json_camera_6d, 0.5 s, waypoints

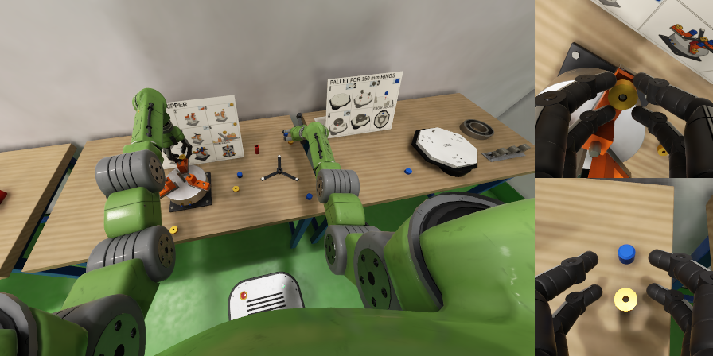R 127 -243 956, -29 -24 93, 93 -31 21, 45, tips 18 -31 146, 18 31 146, -18 31 146, -18 -30 146. L -373 -98 778, 0 55 83, 74 -56 37, 14, tips 19 15 146, 18 -15 147, -18 -16 147, -18 16 147. Base. Camera 730, 0 -56 -83
{"right": {"position": [0.127, -0.243, 0.956], "rotation": [-0.235, -0.920, -0.314, 0.928, -0.308, 0.209], "gripper": 0.045, "thumb": [0.018, -0.031, 0.146], "index": [0.018, 0.031, 0.146], "middle": [-0.018, 0.031, 0.146], "ring": [-0.018, -0.030, 0.146]}, "left": {"position": [-0.373, -0.098, 0.778], "rotation": [-0.669, -0.617, 0.414, 0.743, -0.558, 0.368], "gripper": 0.014, "thumb": [0.019, 0.015, 0.146], "index": [0.018, -0.015, 0.147], "middle": [-0.018, -0.016, 0.147], "ring": [-0.018, 0.016, 0.147]}, "base": [0.000, 0.000, 0.000]}

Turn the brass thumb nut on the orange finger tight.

{"right": {"position": [0.127, -0.243, 0.955], "rotation": [-0.234, -0.920, -0.314, 0.928, -0.308, 0.210], "gripper": 0.045, "thumb": [0.018, -0.031, 0.146], "index": [0.018, 0.031, 0.146], "middle": [-0.018, 0.031, 0.146], "ring": [-0.018, -0.031, 0.146]}, "left": {"position": [-0.373, -0.095, 0.780], "rotation": [-0.745, -0.554, 0.373, 0.668, -0.621, 0.411], "gripper": 0.000, "thumb": [0.019, 0.000, 0.140], "index": [0.018, 0.009, 0.136], "middle": [-0.018, 0.007, 0.137], "ring": [-0.018, -0.007, 0.137]}, "base": [0.000, 0.000, 0.000]}
